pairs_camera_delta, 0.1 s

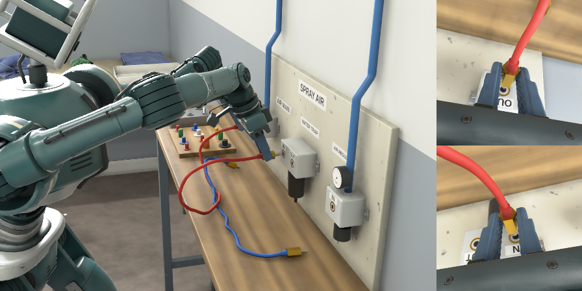R 115 19 1282, 39 82 42, -23 -36 91, 20. L 62 -59 1480, 44 78 43, -24 -36 90, 20. Base. Camera 1528, -1 -93 -37

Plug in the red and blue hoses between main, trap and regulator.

R: position x=+8 y=+0 z=+2 rotation rx=+0.1 ry=+0.1 rz=-0.1 grip=-20 | L: position x=+8 y=-1 z=+2 rotation rx=-0.1 ry=+0.0 rz=-0.1 grip=-20
